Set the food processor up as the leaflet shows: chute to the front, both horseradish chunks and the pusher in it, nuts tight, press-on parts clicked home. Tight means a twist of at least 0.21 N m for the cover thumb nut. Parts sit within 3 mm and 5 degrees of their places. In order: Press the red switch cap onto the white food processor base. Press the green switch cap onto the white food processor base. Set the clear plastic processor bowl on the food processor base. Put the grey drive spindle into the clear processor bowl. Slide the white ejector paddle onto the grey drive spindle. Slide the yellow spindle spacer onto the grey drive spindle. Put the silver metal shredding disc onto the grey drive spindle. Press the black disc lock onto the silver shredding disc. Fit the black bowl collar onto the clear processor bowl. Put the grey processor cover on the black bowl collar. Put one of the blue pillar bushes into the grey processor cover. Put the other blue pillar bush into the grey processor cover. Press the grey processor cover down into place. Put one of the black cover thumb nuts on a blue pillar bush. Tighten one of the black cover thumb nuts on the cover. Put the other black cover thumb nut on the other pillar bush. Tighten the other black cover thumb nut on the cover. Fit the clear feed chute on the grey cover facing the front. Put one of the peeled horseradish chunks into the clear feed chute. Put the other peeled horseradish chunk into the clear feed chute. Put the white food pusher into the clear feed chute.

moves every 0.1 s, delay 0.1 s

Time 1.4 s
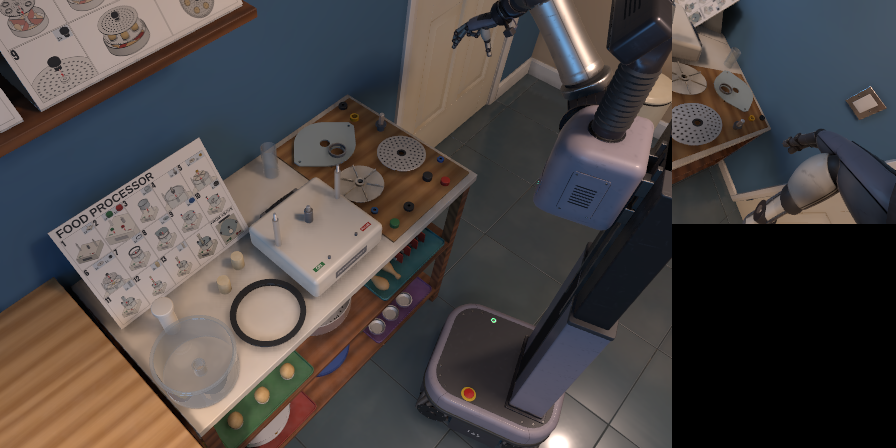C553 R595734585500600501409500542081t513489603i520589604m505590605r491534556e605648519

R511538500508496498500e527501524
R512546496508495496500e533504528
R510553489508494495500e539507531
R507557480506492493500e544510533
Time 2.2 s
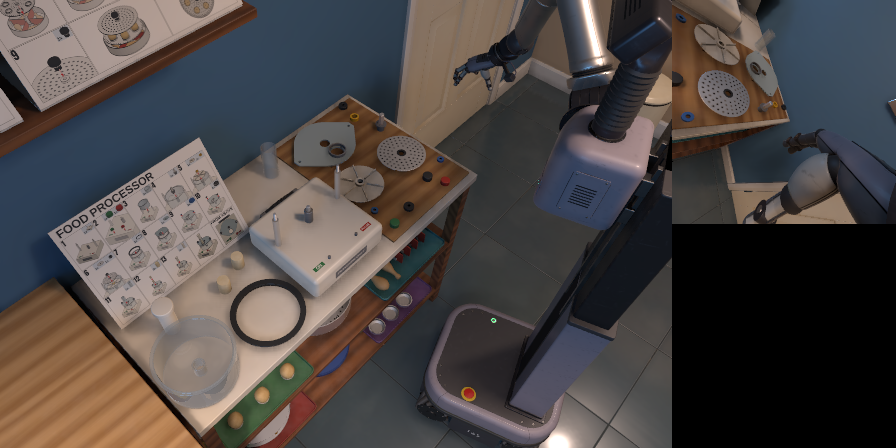C553 R599767574510599514403507525081t513489603i520589604m505590605r491534556e629654538

R477532429492472493500e549533526
R472520426490468496500e547535522
R470509425489465499500e544537519
R470499429490465503500e541538516
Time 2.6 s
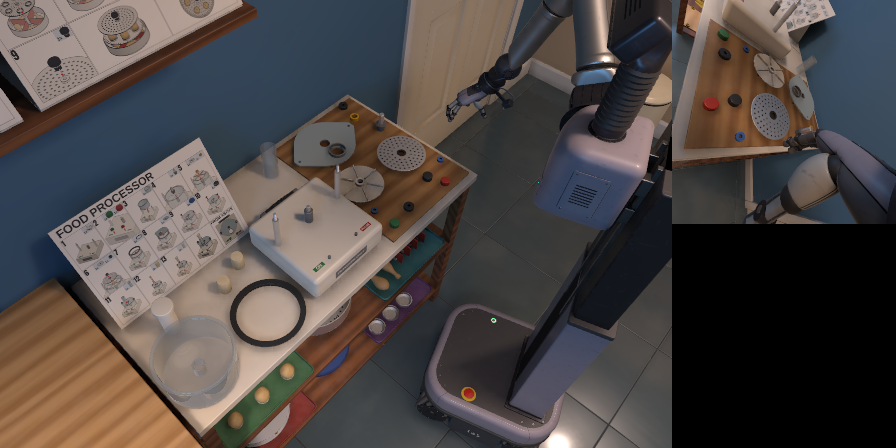C553 R593775555514599509401514497081t513489603i520589604m505590605r491534556e643663545

R472491435491466506500e536538513
R475486443492469508500e529533509
R479484454494473508500e523529507
R485486465495479507500e518523505
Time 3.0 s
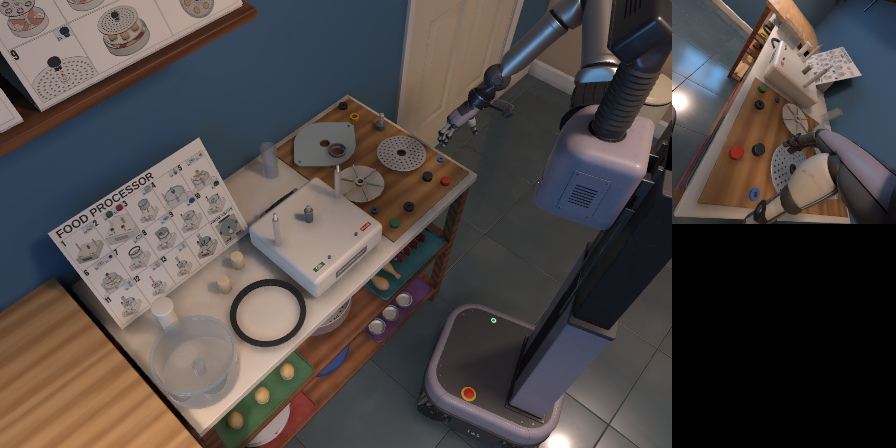C553 R585773535506600503408507462081t513489603i520589604m505590605r491534556e652673549

R489489477496486506500e512517503
Re508510502
R497497494
hold
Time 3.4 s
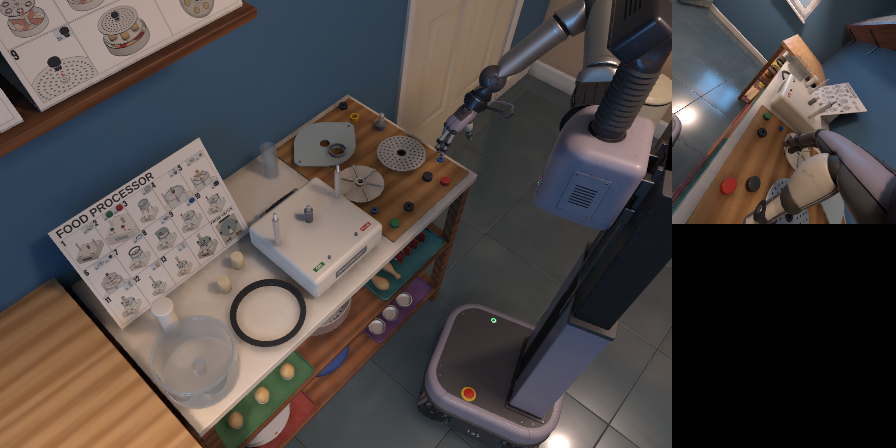C553 R582770528500600500415500448081t513489603i520589604m505590605r491534556e655677549

hold
hold
hold
R500512499t500503501i500495501m500497500
R500525499t500511501i500486501m500488500
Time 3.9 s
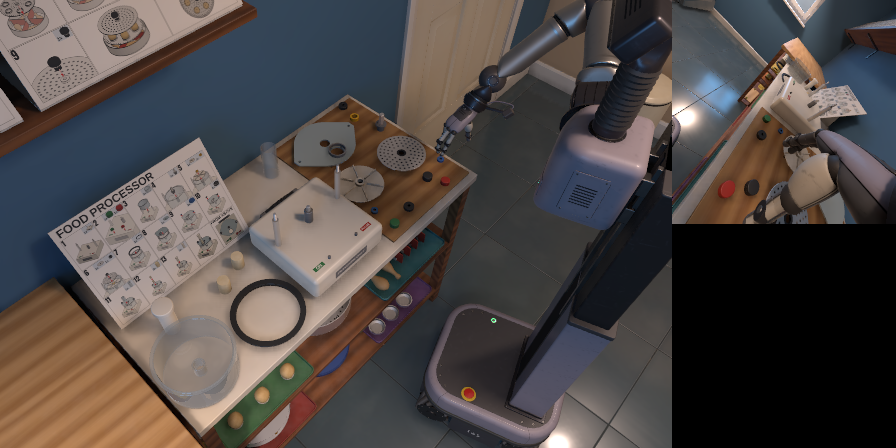C553 R582770528500600500415500447081t513490603i520587605m505589605r491534556e655678550

R500541498501499500500t500512501i500486501m500488500
R500552499t500513500i500489500m500488500
R500557499t500510500i500496500m500490500
R500556499t500505500i500496500m500495500
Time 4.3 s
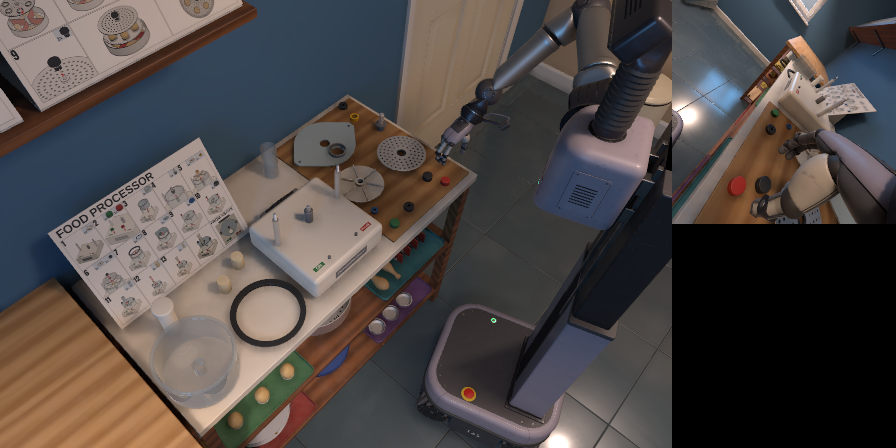C553 R581787528500600500416500446053t513506605i520572606m505572605r491534556e649687553

R501547498i500501500m500499500
R501536498t500511499i500495499m500496499r500500499
R501522498t500502500i500498500m500498500r501500500
Rt501513499i500493500m500492499r500500499
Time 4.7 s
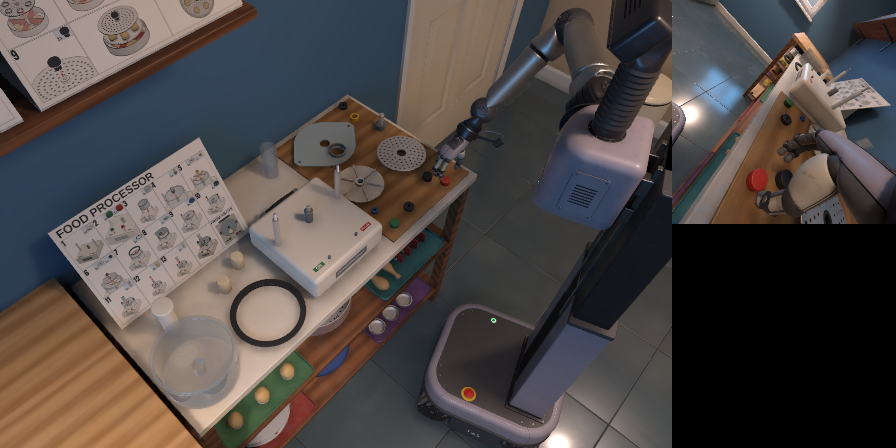C553 R581798527500600500415500447044t513512604i520569605m505569605r492534555e645697554

Rt500496500i500501500m500500501r500500501
hold
Rm500503500
hold
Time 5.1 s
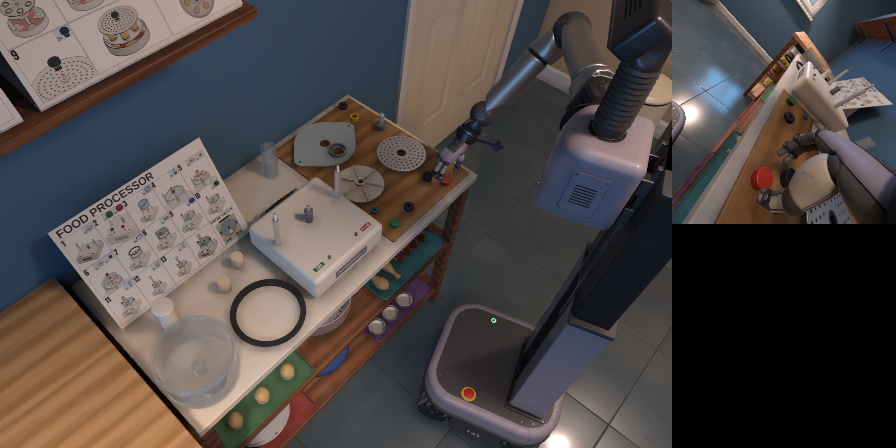C553 R582799527500600500415500447048t513509604i520570605m505569605r492534556e645698554

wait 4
R500498499
hold
hold
hold
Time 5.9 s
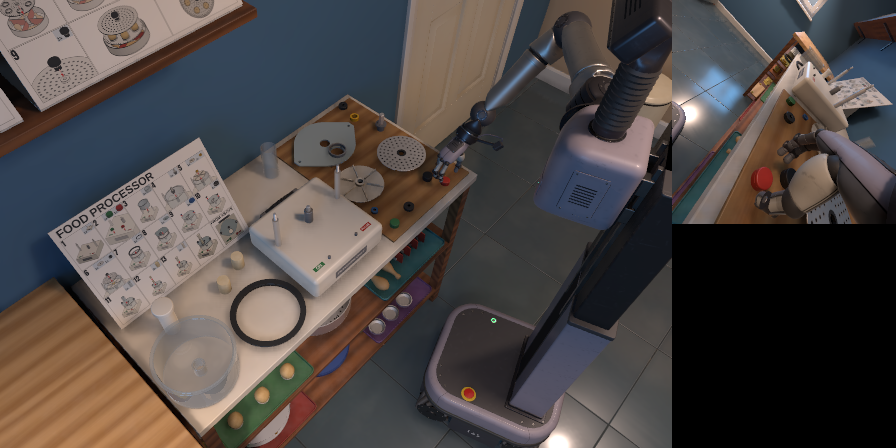C553 R582799527500600500415500447048t513509604i520570605m505569605r492534556e645697554

hold
hold
Re495496499
hold
Re490493500
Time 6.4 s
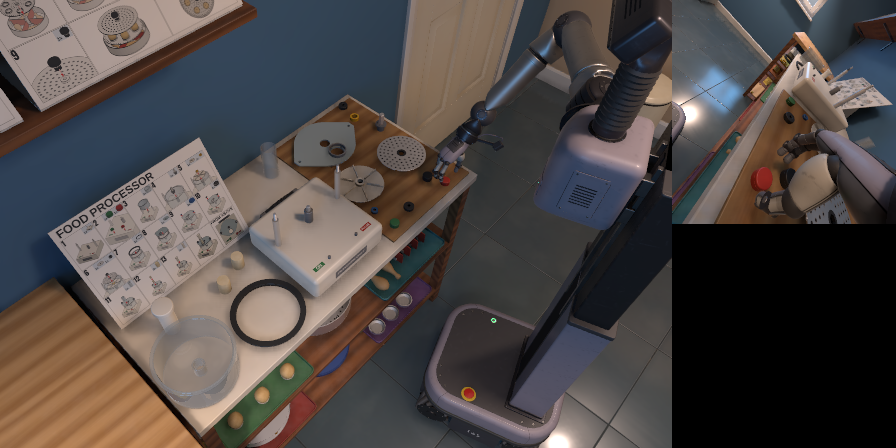C553 R582799527500600500415500447048t513509604i520570605m505569605r492534556e644697554

hold
hold
Re494494500
hold
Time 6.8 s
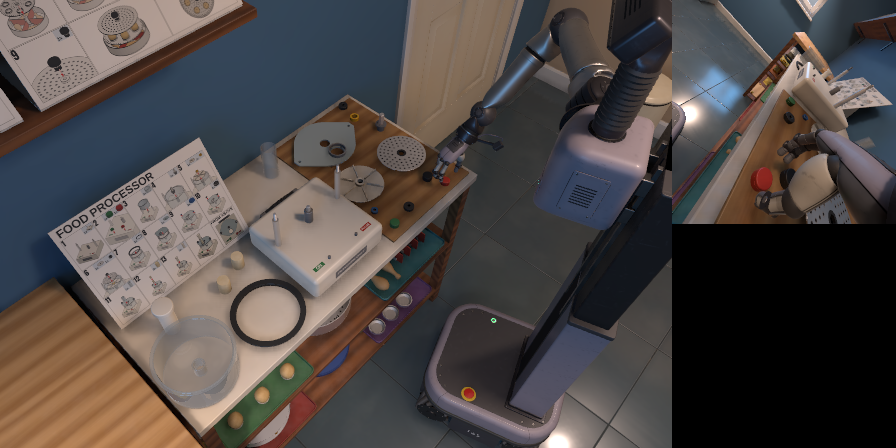C553 R582799527500600500415500447048t513509604i520570605m505569605r492534556e642695554

hold
Re493496500
hold
R499500499t500503500i500498500m500499500
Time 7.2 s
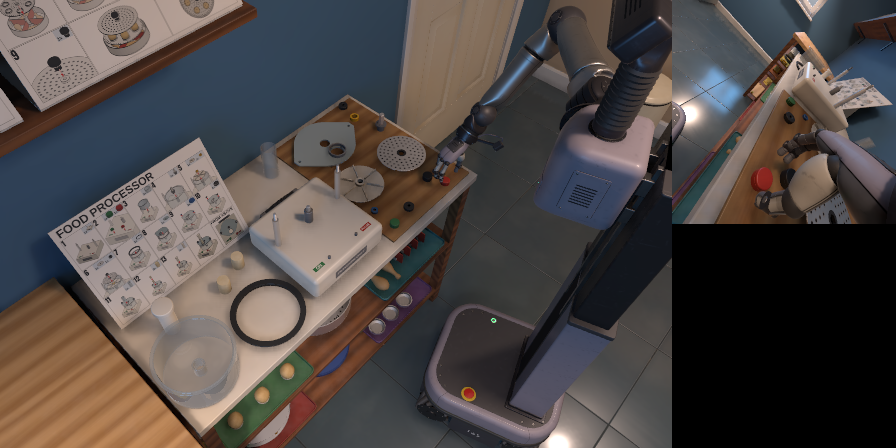C553 R582799527500600500415500447048t513509604i520570605m505569605r492534556e640694554

R499506500t500506500i500495500m500495500
R498514501500501499500t500506500i500495500
R498519501t500505500i500495500m500495500
R498520501t500504500i500495500m500495500
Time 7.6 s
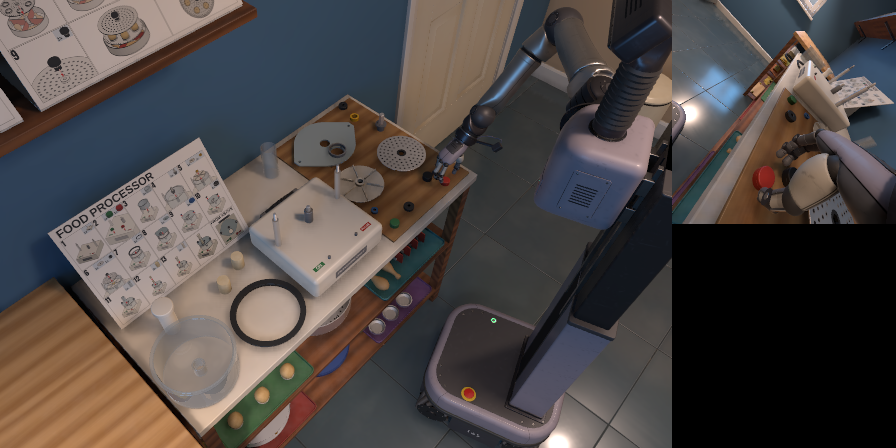C553 R581802528501600500415501447037t513515604i520565605m505564605r492534556e638696554

R499515500t500504500i500495500m500496500
Rt500504500i500495500m500496500
Rt500504500i500495500m500496500
Rt500504500i500495500m500496500
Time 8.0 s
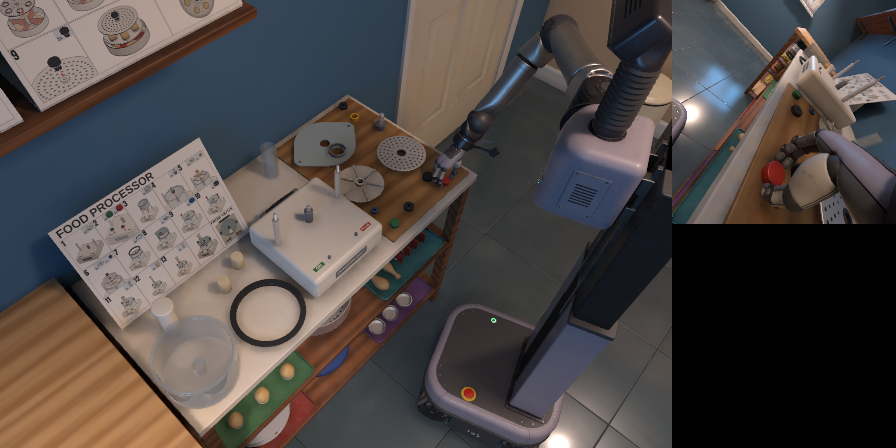C553 R581806528501600500415501447027t513519604i520558605m505559605r492534556e638700554

Rt500504500i500495500m500496500
Rt500499500i500501500m500496500
Ri500501500m500495500
Rt500509498i499495499m500497499r500500499
Rt502522494i499489497m500494497r500500497
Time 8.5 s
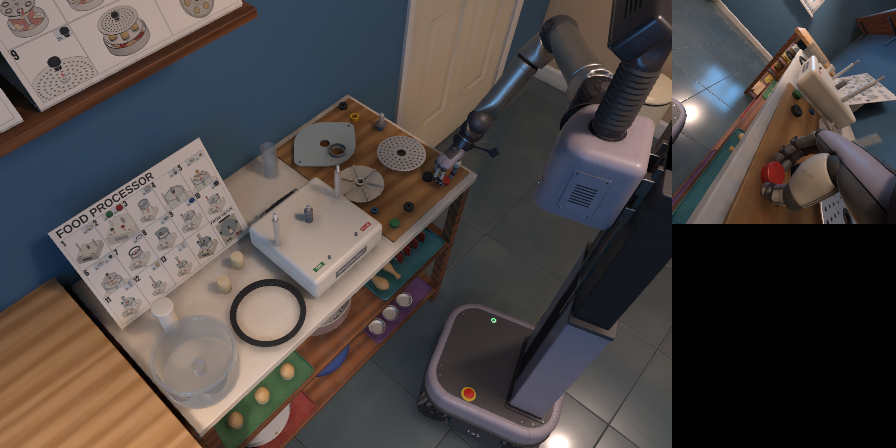C553 R581806528501600500415501447024t513519605i520556605m505555605r492534556e638700554

R500499499t501519495i499491498m500495497
R499489498500501500500
R499474496500504500500t502519494i498490497m500492497r500500498
R494458489500507500500t502521493i498488496m500491496r500500498
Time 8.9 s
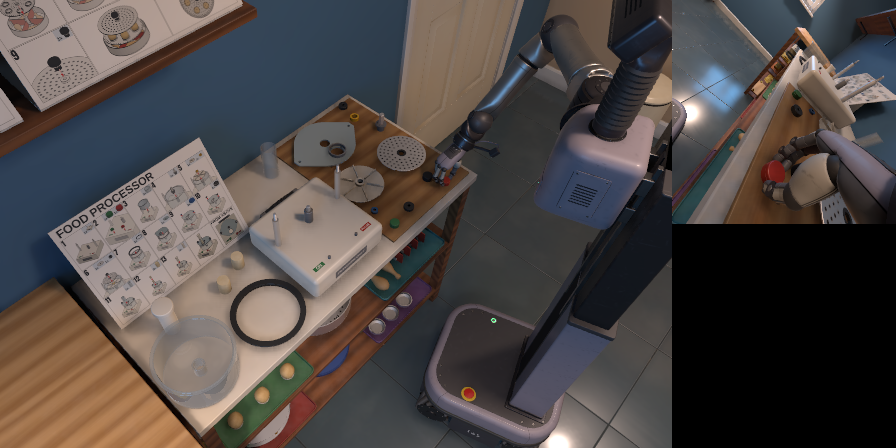C553 R581803528501600500414501448021t513522604i520556606m505556605r492534553e638698554

R490448478500511500500r500500498e507461498
R481447466501513499500t503523492i498487496m499490496r500500498e499467497
R475451456501515497500t503526490i498486495m499489495r500500498e488477496
R467459450502515494500t503529489i498484495m499488495r500500498e467483495
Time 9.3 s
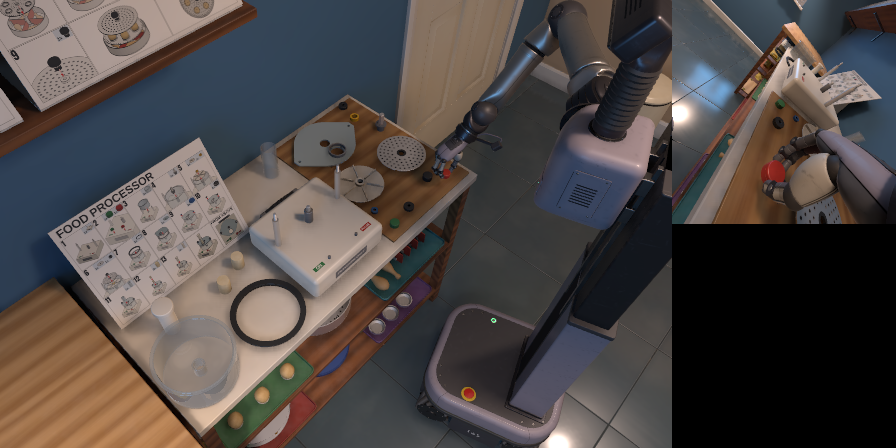C553 R577789521500600500409500458020t513522604i520556605m505555604r492534550e638687553

R460467447503515492500t503529488r500501498
R454474446503515488500i498484494m500488495
R450479445503515486500r500501499
R447483446503515483500e405469449
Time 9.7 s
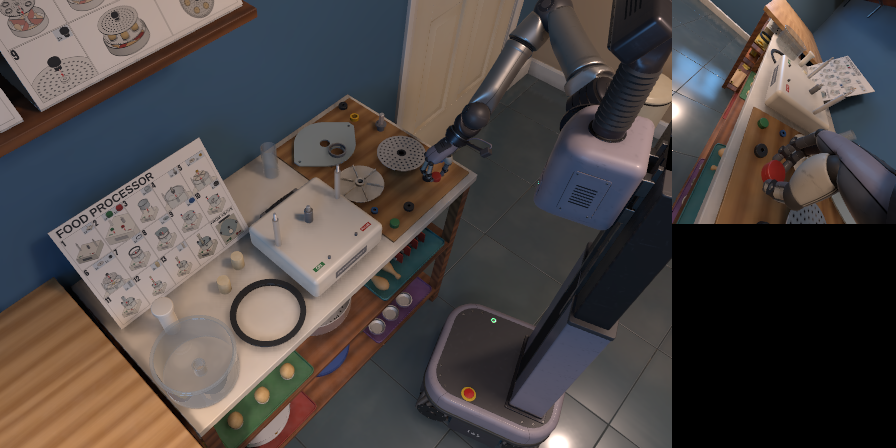C553 R565779505510599503404511474020t512523604i521556605m504555604r492535548e617680548

R444487447503515482500e411472437
R442489448502515484500t504528488r500501499e424483435
R441492449501515487500t504525490i497485495m500489496
R441494450500515495500t504528488i497484494m500488495
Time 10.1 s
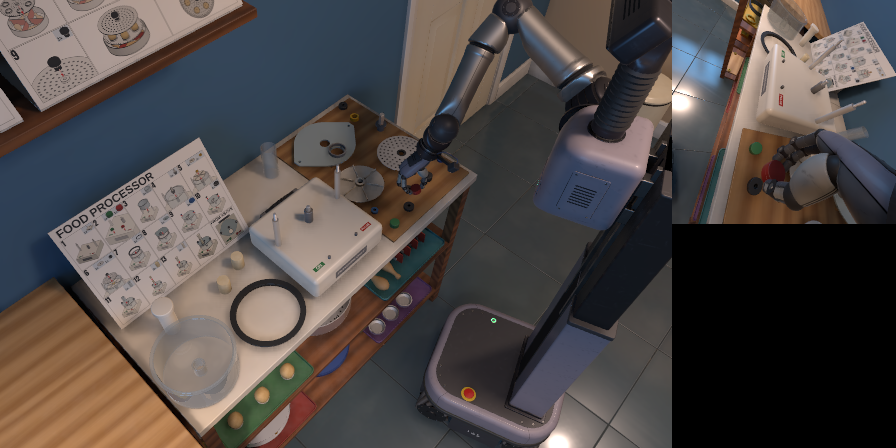C553 R548775490529596503405529491020t512523604i521556605m504555604r492536547e592674528

R442497453499515504500t503523491i498486495m500490496
R446500458500514512500t503522492i498487496
R451503464501513518500t503525491i498485495m500489496
R455508469502512521500t503528488i497484494m500488495
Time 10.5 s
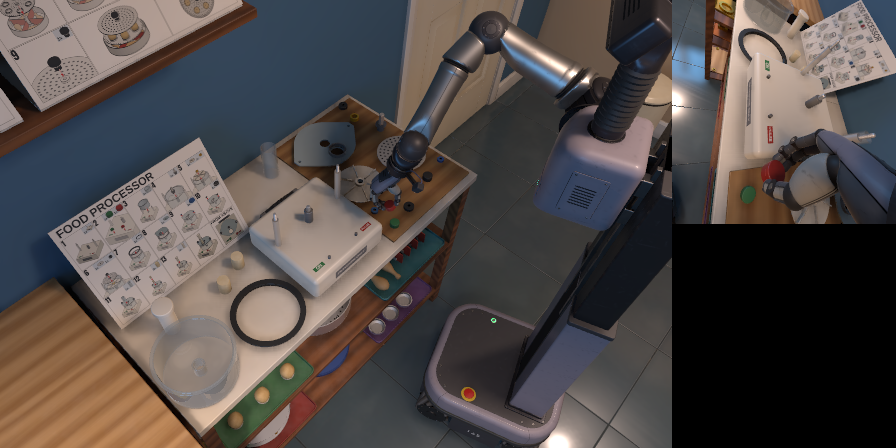C553 R530774475526596499404526506020t513523604i520556605m504555604r492536547e580677514

R457512472503511522500i497483494
R464518477502510519500
R473521483502509514500
R484518490
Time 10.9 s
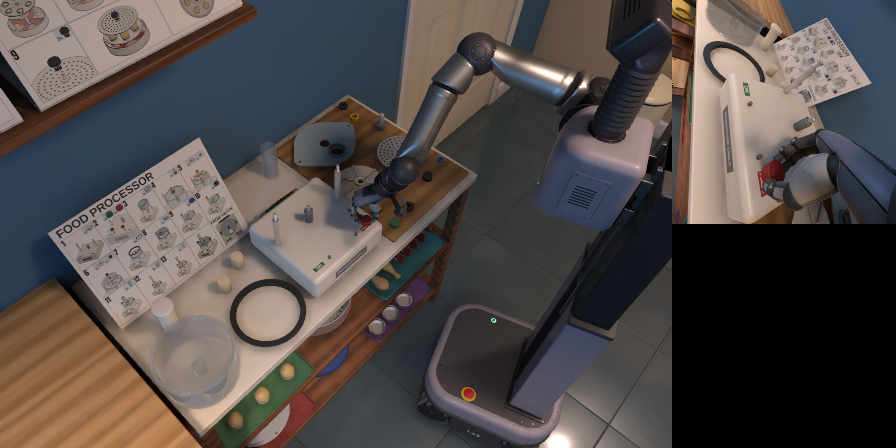C553 R516778466506600499402506518020t513523604i520556605m504555604r492536547e574685504

R492511496t503527489
Rt502519494i499487496m501492497
hold
R500500500m500492497
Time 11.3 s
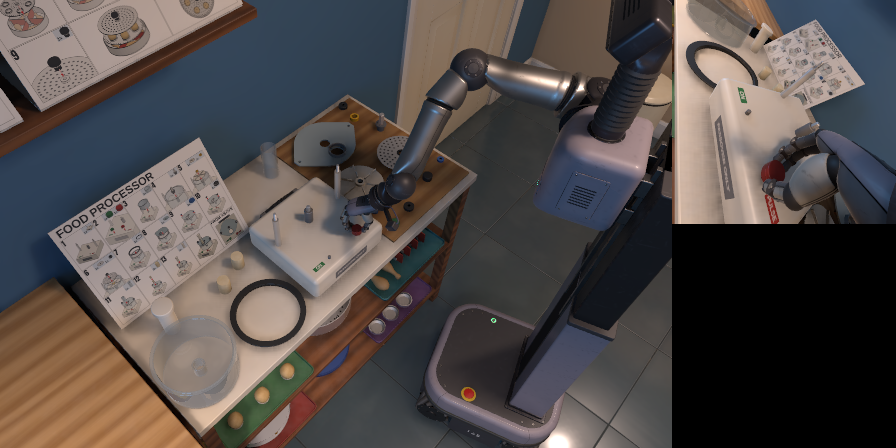C553 R513782464501600500402501522020t513523604i520556605m505555605r492536547e573688502

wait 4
R501500500
hold
hold
R501500500500501500500
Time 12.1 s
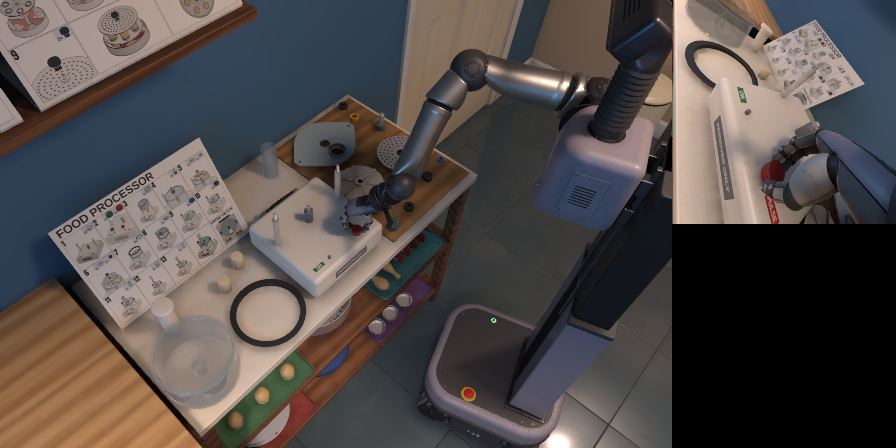C553 R513783465500600500402501522020t513522604i521556605m505555605r492536547e573688502

R501502501500501501500
R501504502500501502500
R501505502
R501505501
